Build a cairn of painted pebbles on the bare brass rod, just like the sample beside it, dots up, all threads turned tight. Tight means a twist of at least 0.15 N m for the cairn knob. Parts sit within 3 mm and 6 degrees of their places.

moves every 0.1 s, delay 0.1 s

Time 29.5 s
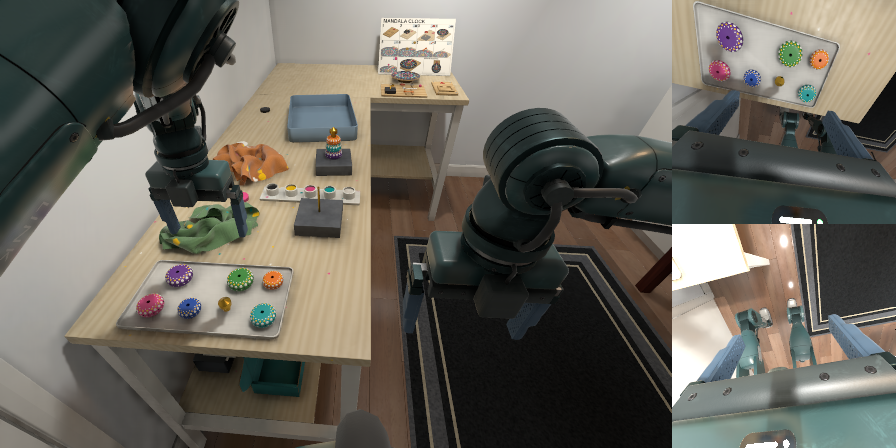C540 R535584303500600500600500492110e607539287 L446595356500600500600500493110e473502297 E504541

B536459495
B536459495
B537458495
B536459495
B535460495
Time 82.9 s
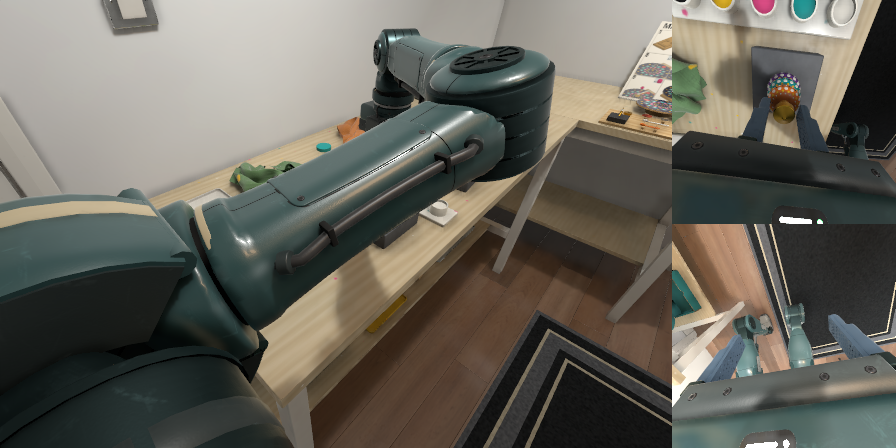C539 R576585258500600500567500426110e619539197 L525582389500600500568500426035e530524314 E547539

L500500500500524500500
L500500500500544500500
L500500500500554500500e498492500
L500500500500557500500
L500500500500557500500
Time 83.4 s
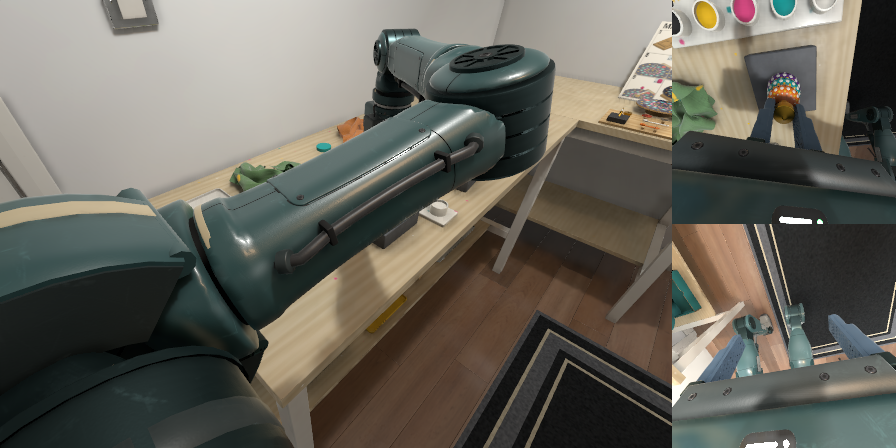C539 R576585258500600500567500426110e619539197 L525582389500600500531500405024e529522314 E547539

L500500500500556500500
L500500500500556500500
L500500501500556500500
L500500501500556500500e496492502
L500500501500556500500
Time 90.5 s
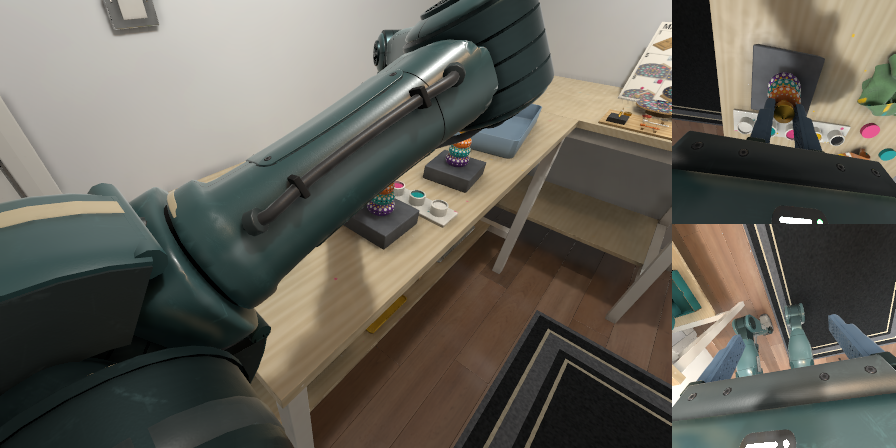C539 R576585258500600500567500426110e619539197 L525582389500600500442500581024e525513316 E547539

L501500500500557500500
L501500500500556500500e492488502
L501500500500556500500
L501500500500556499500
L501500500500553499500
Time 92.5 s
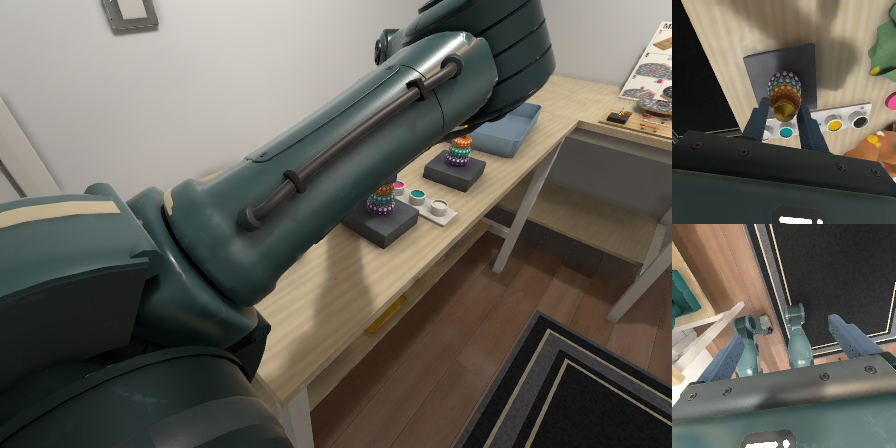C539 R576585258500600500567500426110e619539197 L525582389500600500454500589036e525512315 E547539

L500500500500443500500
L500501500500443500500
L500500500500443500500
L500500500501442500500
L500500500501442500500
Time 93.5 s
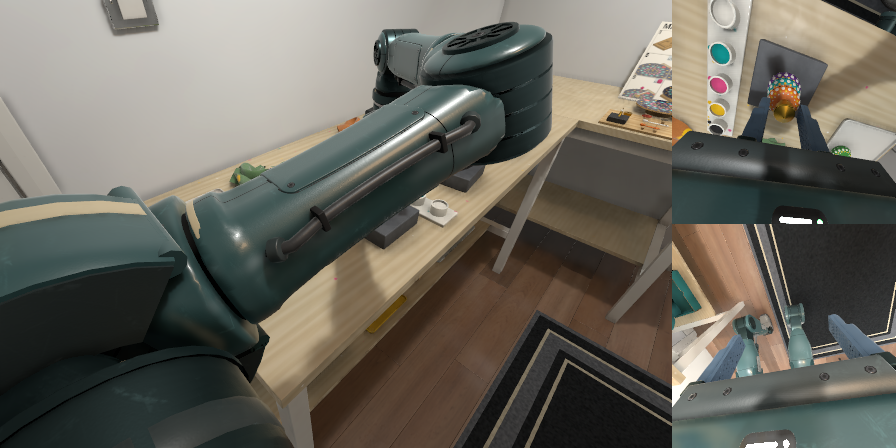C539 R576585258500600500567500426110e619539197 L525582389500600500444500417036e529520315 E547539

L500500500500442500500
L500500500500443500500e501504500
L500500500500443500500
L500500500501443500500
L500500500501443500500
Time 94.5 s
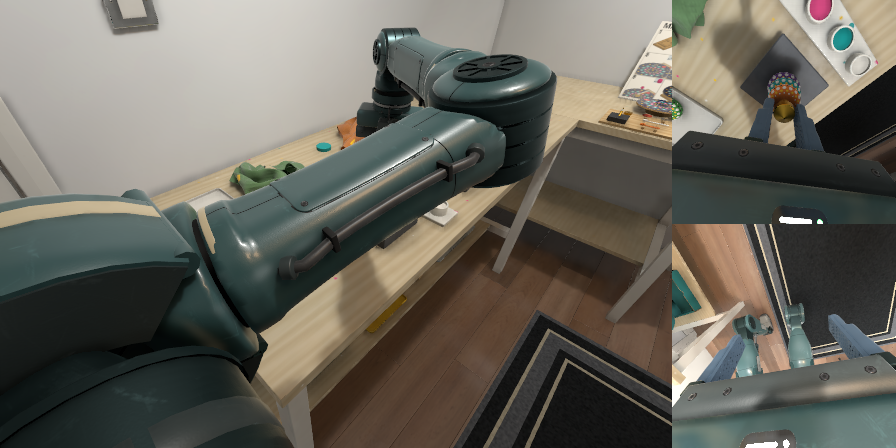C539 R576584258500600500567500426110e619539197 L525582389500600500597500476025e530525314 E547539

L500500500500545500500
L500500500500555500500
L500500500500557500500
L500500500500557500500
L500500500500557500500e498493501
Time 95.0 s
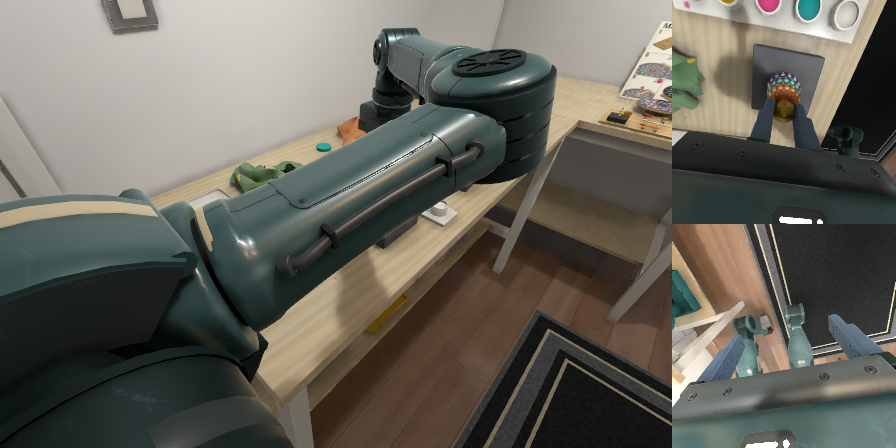C539 R576584258500600500567500426110e619539197 L525582389500600500557500418025e530523314 E547539

L500500500500557500500
L500500500500557500500
L500500500500557501500
L500500500500557501500
L500500500500557500500e497492501
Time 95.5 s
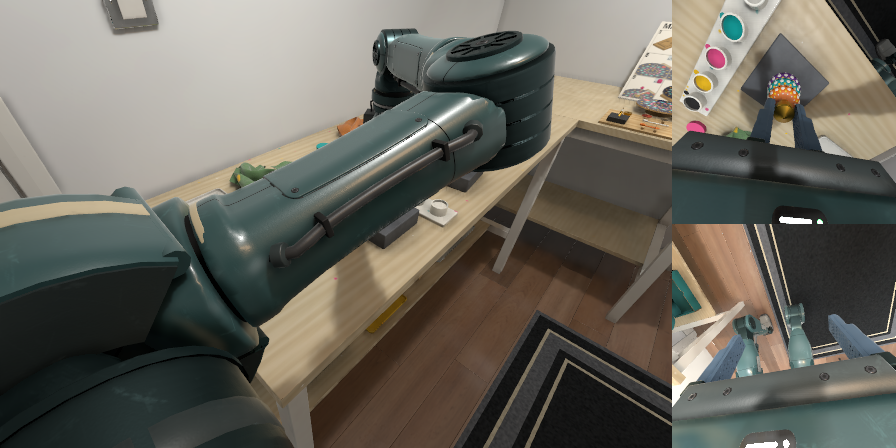C539 R576585258500600500567500426110e619539197 L525582389500600500460500408025e529521314 E547539

L500500500499557500500
L500500500499557500500
L500500501500557500500
L500500501500557500500
L500500501500557500500e495490501
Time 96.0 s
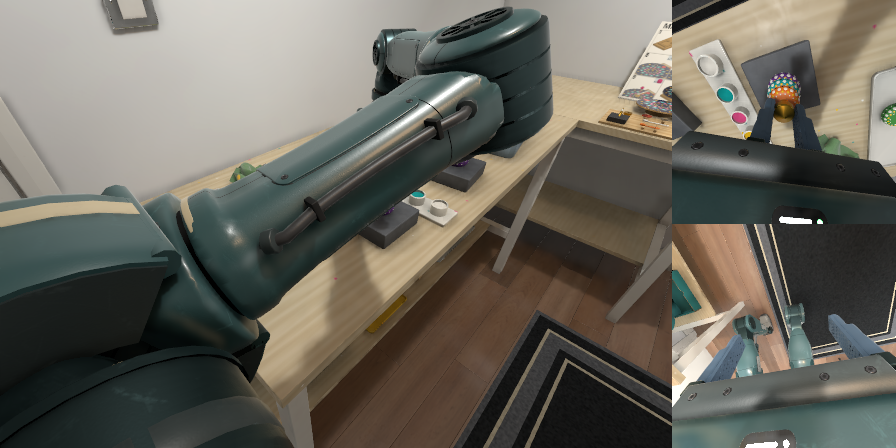C539 R576585258500600500567500426110e619539197 L525582389500600500401500486025e527517315 E547539

L501500500500557500500
L501500500500556500500
L501500500500557500500
L501500500500557500500
L501500500500557500500
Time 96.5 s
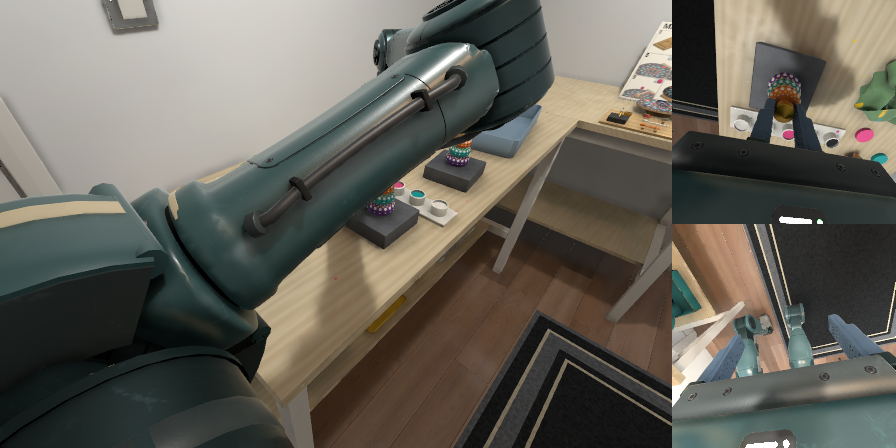C539 R576585258500600500567500426110e619539197 L525582389500600500437500577025e525513316 E547539

L501500500500557500500
L501500500500557500500
L501500500500553500500e492489503
L501500500500534500500
L501500500500514499500
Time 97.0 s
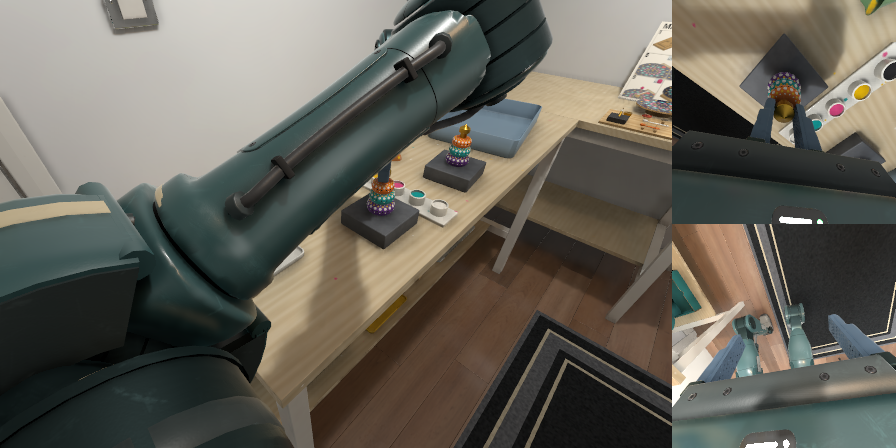C539 R576585258500600500567500426110e619539197 L525582389499600500531500595025e523508316 E547539

hold
hold
L501500500500509500500
L501500500500519500500
L501500500500524500500
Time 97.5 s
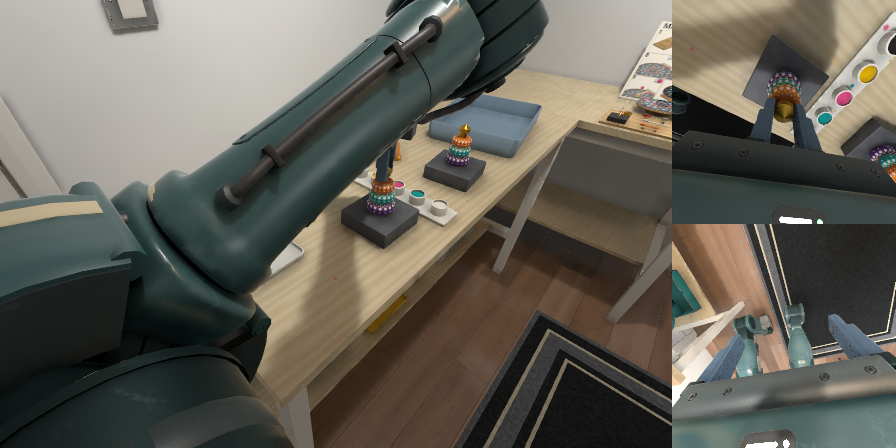C539 R576584258500600500567500426110e619539197 L525582389500600500547500588025e522507317 E547539

L501500500500525500500
L501500500500525500500
L501500500500525500500
L501500500500525500500
L501500500500524500500
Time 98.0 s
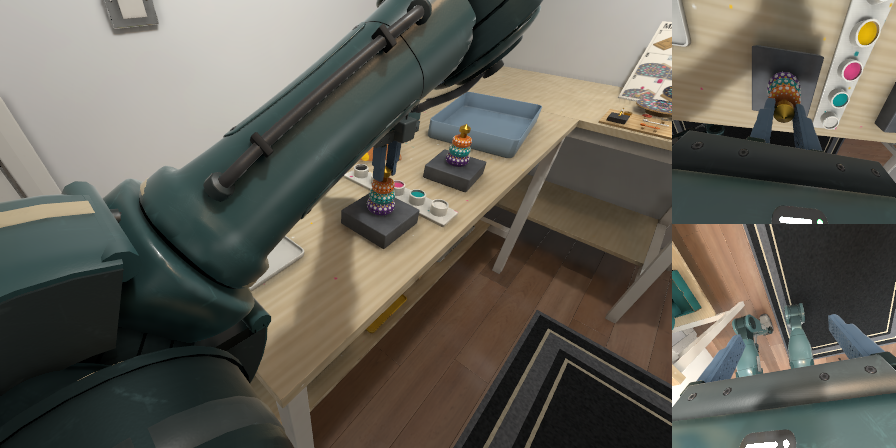C539 R576584258500600500567500426110e619539197 L525582389500600500580500560025e520505317 E547539

L501500500499515500500
L501500500499506500500
hold
hold
L501500500500498500511
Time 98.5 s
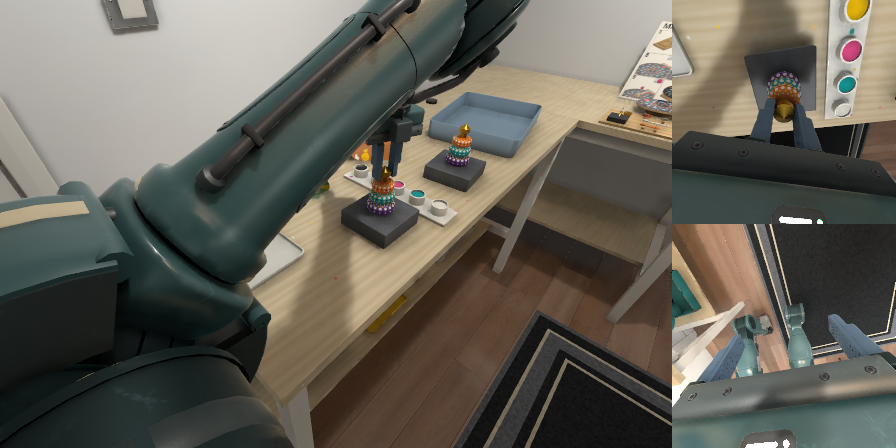C539 R576584258500600500567500426110e619539197 L525582389500600500591500541025e519504318 E547539

L501500500500493500500
L501500500500476500500
L500500500500460500500
L500500500500451500500
L499500500500449500500
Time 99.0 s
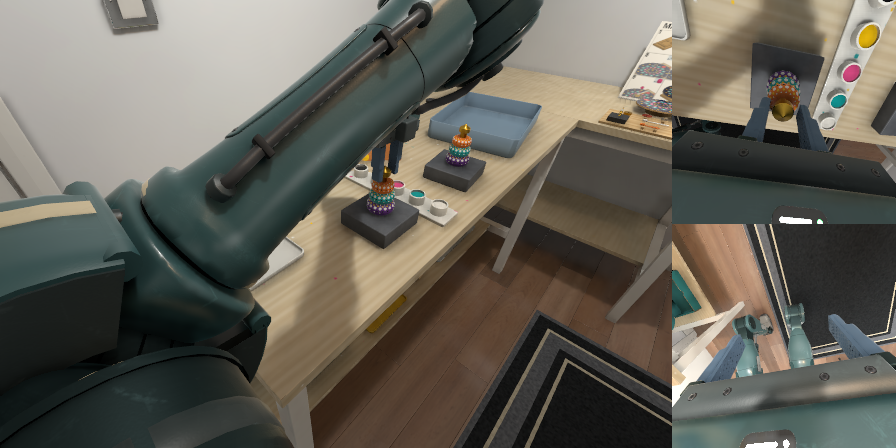C539 R576584258500600500567500426110e619539197 L525582389500600500568500573036e520506317 E547539

L499500500500449500500
L500500500500449500500
L500500500500449500500
L500500500500453500464
L500500500500472500500
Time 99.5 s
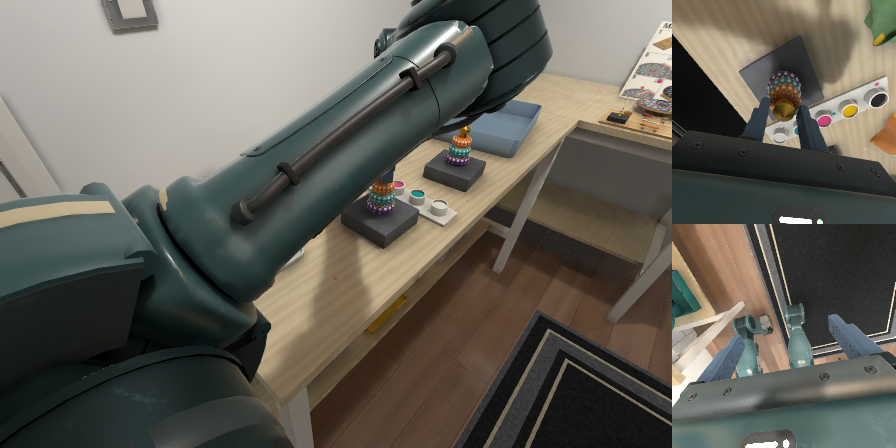C539 R576584258500600500567500426110e619539197 L525582389500600500484500599036e524510316 E547539

L500500500500494500500
L500500500500512500500
L500500500500521500500
L500500500500526500500
L500500500500527500500e496493501
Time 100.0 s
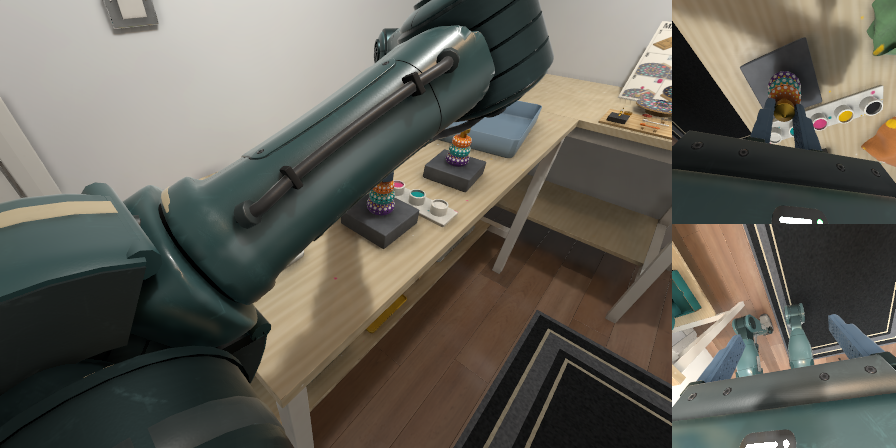C539 R576584258500600500567500426110e619539197 L525582389500600500493500600025e524511316 E547539

L500500500500527500500
L500500500500524500500
L500500500500515500500
L500500500500507500500
hold
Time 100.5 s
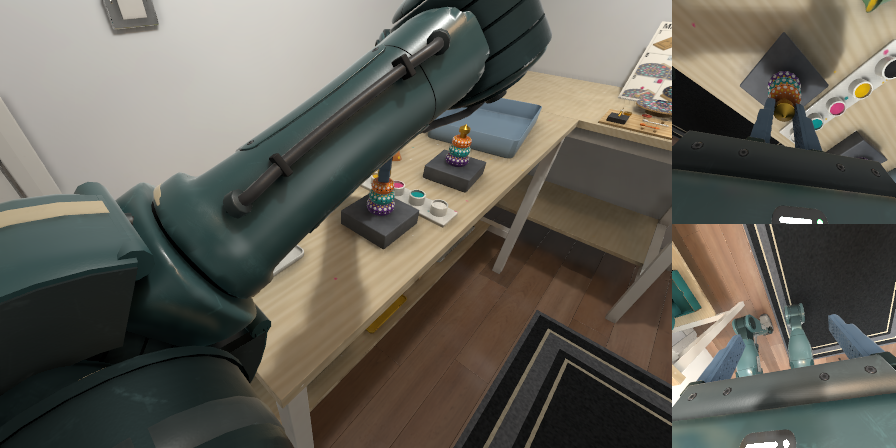C539 R576585258500600500567500426110e619539197 L525582389500600500525500597025e523509316 E547539

hold
L500500501500509500500
L500500501500519500500
L500500501500524500500
L500500501500523500500
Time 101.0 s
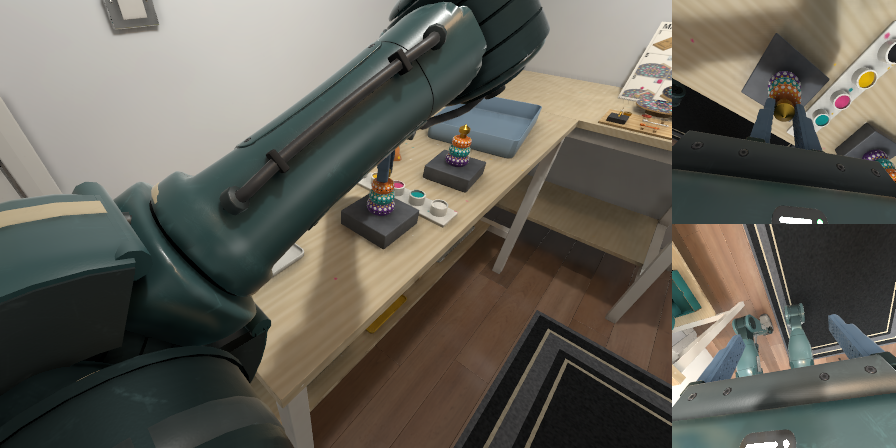C539 R576585258500600501567500426110e619539197 L525582389500600500541500591025e522508317 E547539

L500500501500515500500
hold
hold
L501500500501512500500
L501500500500524500500
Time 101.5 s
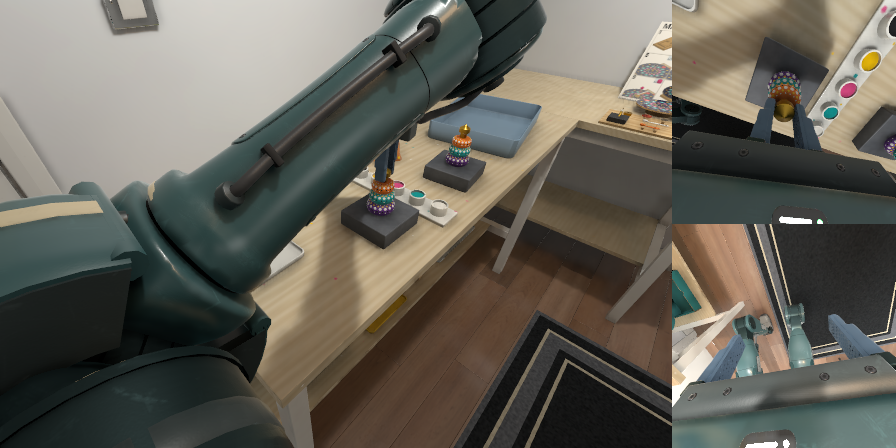C539 R576585258500600500567500426110e619539197 L525582389500600500557501582025e521507317 E547539

L501501500500530500500
L500500500500492500500
hold
hold
hold
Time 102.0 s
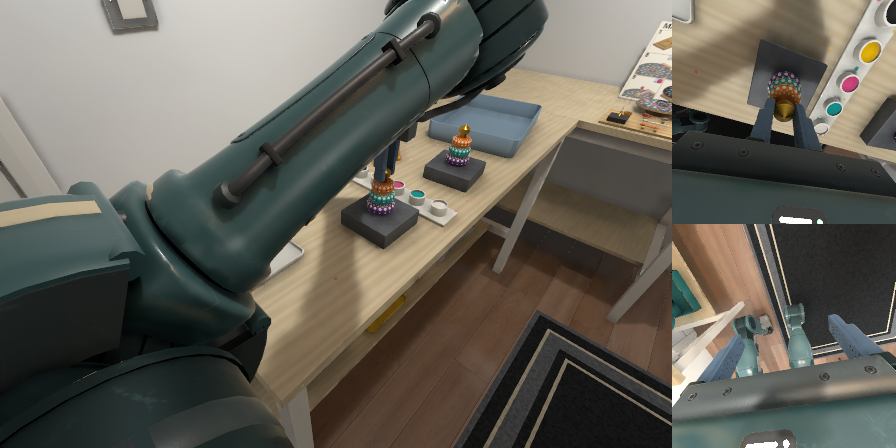C539 R576585258500600500567500426110e619539197 L525582389499600500563500577025e521507317 E547539

hold
L500500500500510500500
L500500500500521500500
L500500500500528500500
L500500500500528500500
L500500500500525500500
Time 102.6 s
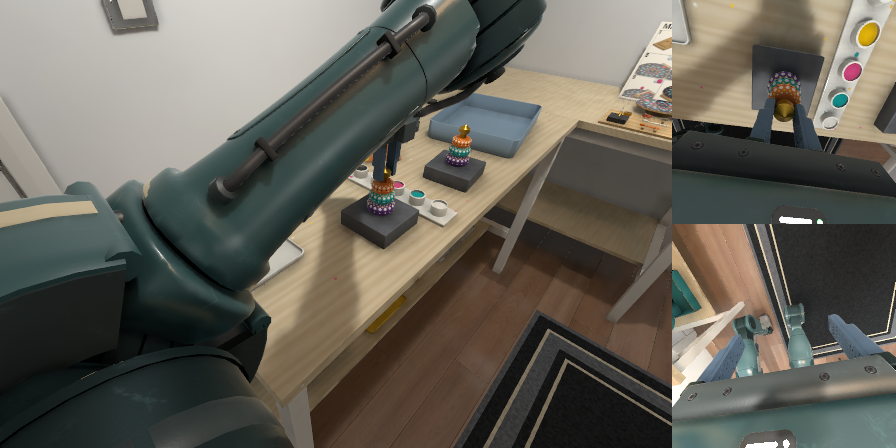C539 R576585258500600500567500426110e619539197 L525582389500600500580500560025e520506317 E547539

L500500500500521500500
L500500500500513500500
hold
hold
L501500500500501500526
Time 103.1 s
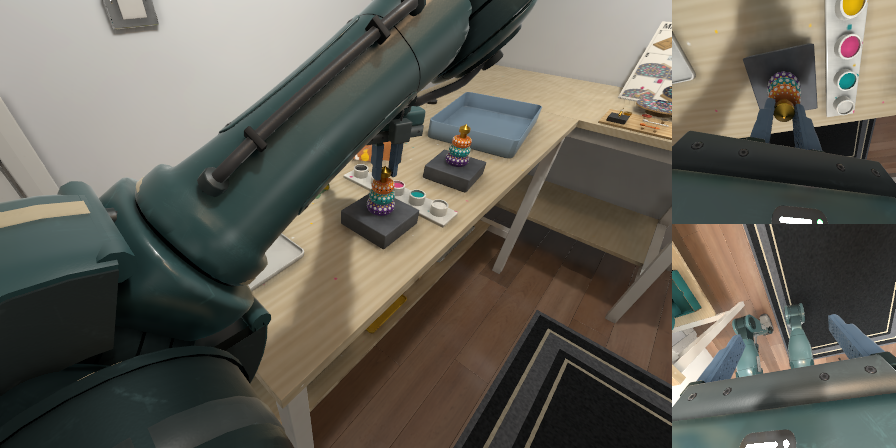C539 R576585258500600500567500426110e619539197 L525582389500600501593500535025e519504317 E547539

hold
hold
hold
hold
hold
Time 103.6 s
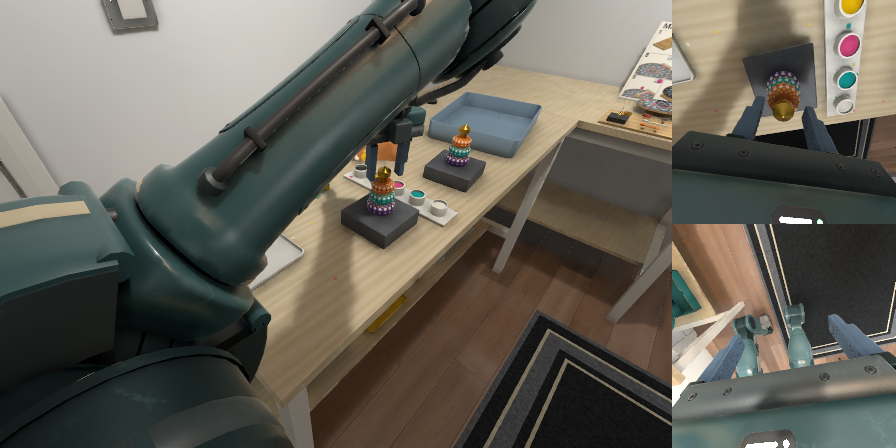C539 R576585258500600500567500426110e619539197 L525582389500600501594500535051e519504317 E547539

L500499500
L500494500
L500485500
L499471500499500499500
L498461502
L492455508
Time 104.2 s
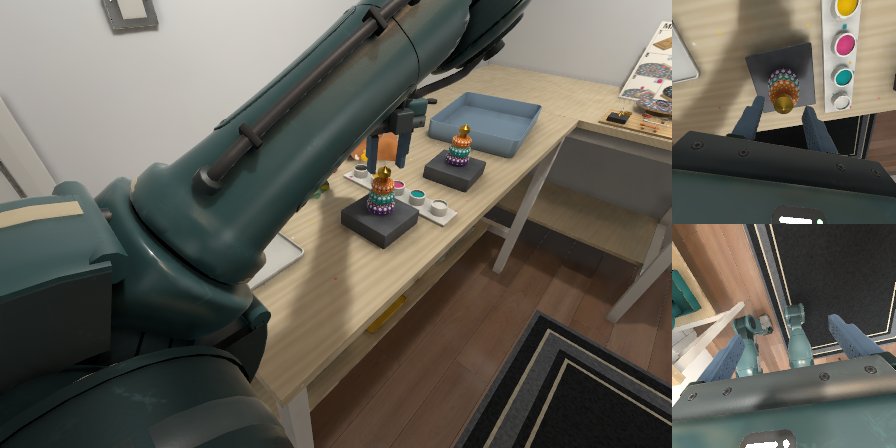C539 R576585258500600500567500426110e619539197 L525576389500600500594500535051e518502316 E547539

L485456515
L478467523
L475478527
L478488523
L485493515
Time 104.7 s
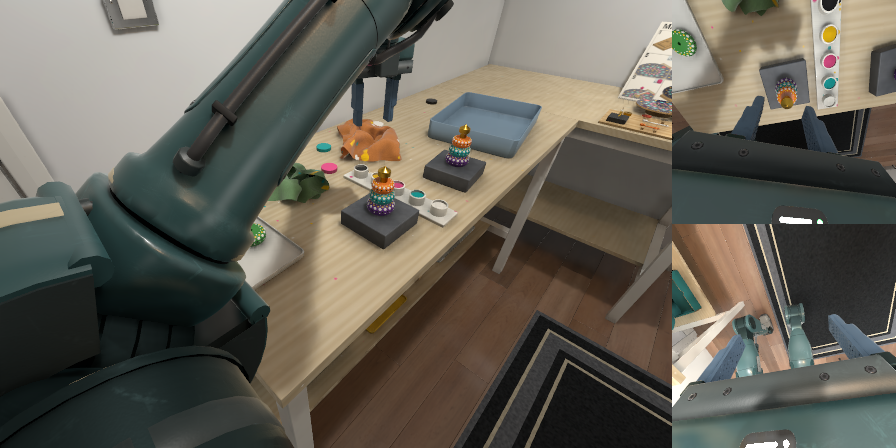C539 R576585258500600501567500426110e619539197 L517556398500600500594500534051e509498323 E547539

L493497507
hold
hold
hold
hold
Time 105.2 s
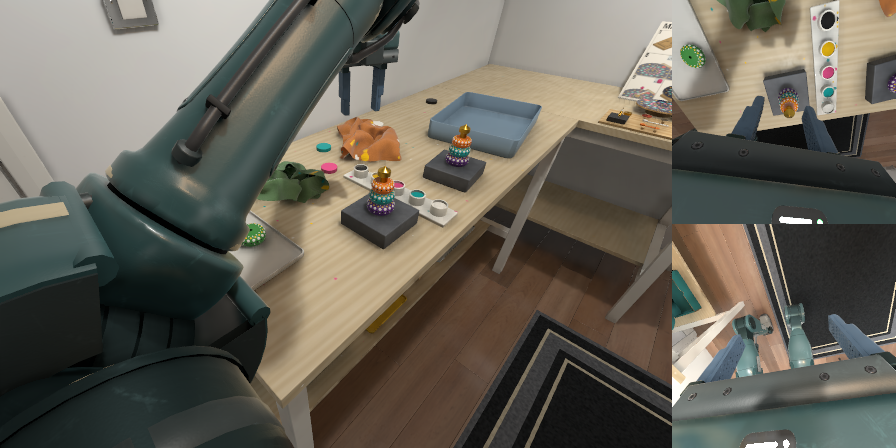C539 R576585258500600500567500426110e619539197 L513555402500600499594500534051e505499327 E547539

hold
hold
hold
hold
hold
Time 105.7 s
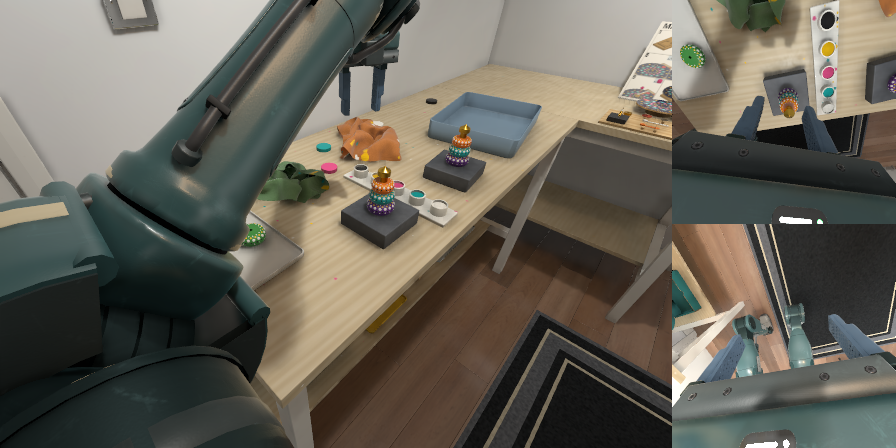C539 R576585258500600500567500426110e619539197 L513555402500600500594500534051e505499327 E547539

done
